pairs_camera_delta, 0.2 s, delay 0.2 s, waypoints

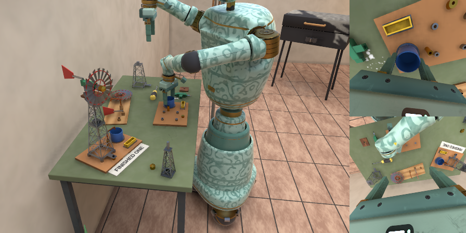R -110 -371 1232, -1 86 51, -7 51 -86, 110. L -32 -89 1480, 0 86 51, -57 42 -71, 56. Base. Camera 729, 0 -86 -51

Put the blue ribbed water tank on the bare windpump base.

R: position x=-1 y=+0 z=+0 rotation rx=+0.2 ry=-0.2 rz=-0.3 | L: position x=+0 y=+5 z=+3 rotation rx=-0.1 ry=-0.2 rz=-0.3 grip=-10 | base forward=+0 left=+0 turn_left=+0.1
